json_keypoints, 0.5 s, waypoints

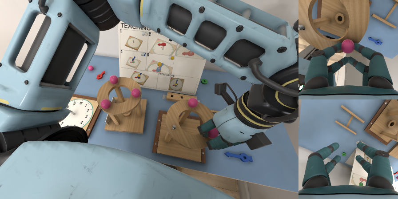R 482 -202 250, 1 0 -100, -66 75 0, 40, tips 18 -29 131, 19 28 131, -19 27 130, -19 -28 131. L 249 -115 203, -7 -5 -100, 53 -85 1, 21, tips 18 18 130, 19 -20 131, -19 -5 126, -19 5 126. Head 21 58. Camera 117 24 517, 49 19 -85, 36 -93 0
{"right": {"points": [481.9, -202.0, 370.1, 502.4, -224.6, 250.2, 462.5, -179.2, 250.0], "thumb": [18.5, -28.6, 130.6], "index": [18.6, 28.1, 130.9], "middle": [-18.6, 27.1, 130.3], "ring": [-18.6, -27.7, 130.7]}, "left": {"points": [257.3, -109.5, 322.4, 259.9, -132.8, 203.0, 238.2, -97.8, 202.7], "thumb": [18.5, 17.6, 129.9], "index": [18.6, -19.8, 130.8], "middle": [-18.6, -5.2, 125.7], "ring": [-18.6, 4.9, 125.9]}, "head": [0.372, 1.014]}

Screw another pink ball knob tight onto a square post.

{"right": {"points": [482.1, -201.1, 370.1, 502.6, -224.0, 250.2, 462.7, -178.6, 250.0], "thumb": [18.5, -28.4, 130.6], "index": [18.6, 27.8, 130.9], "middle": [-18.6, 27.4, 130.4], "ring": [-18.6, -28.0, 130.8]}, "left": {"points": [258.3, -99.0, 322.5, 241.7, -102.7, 202.9, 260.5, -83.4, 202.8], "thumb": [18.4, -7.7, 118.1], "index": [18.6, 18.9, 108.7], "middle": [-18.6, 15.0, 112.2], "ring": [-18.6, -15.2, 112.4]}, "head": [0.363, 1.016]}
